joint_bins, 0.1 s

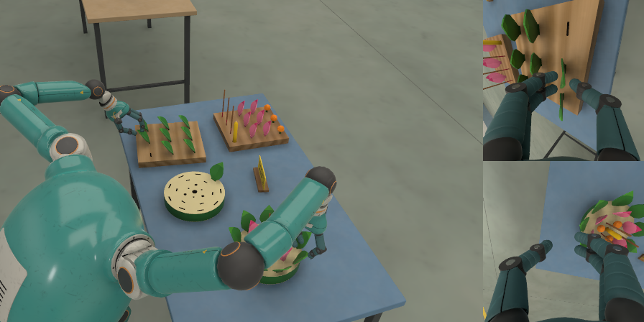R joints 15 132 21 91 129 -91 -71, 458 -401 1027, 0 -1 -100, 0 100 -1, 34, tips 0 -26 146, 12 25 147, -12 25 147. L joints 131 135 -115 115 -68 46 151, 435 488 854, 53 -26 -81, -73 34 -59, 17, tips 0 18 146, 12 -17 147, -12 -17 147. Torso joints 352. Base. Camera -245 -919 2024, 50 57 -65, 79 -61 8

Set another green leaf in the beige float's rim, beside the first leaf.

128 128 128 128 128 128 128 68 128 128 128 128 128 128 128 128 128 127 126 126 128 128 124 128 13 128 128 128 128 128 128 128 128 128 128 128 128 128
